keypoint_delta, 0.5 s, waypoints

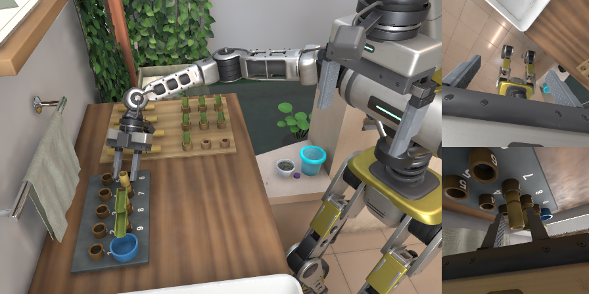R -271 663 686, -15 76 -63, 98 0 -22, 37. L 176 268 374, 0 100 0, -53 0 85, 110. Base. Camera 748, -1 64 77, 100 2 0

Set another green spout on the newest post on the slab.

R524442557515525528516525535 L500500500 B500500500
